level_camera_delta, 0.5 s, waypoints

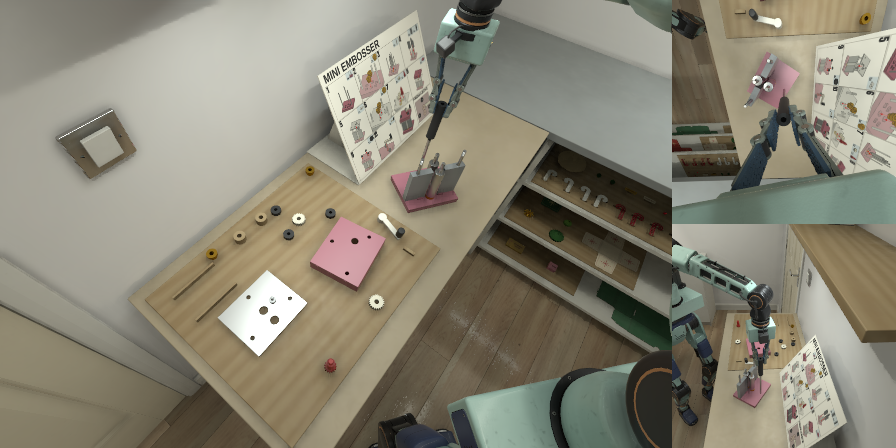R 258 496 658, 0 100 0, -90 0 44, 20. Base. Camera 743, 4 83 56, 100 -4 0

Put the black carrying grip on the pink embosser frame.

R500574500500500500480 B500500500
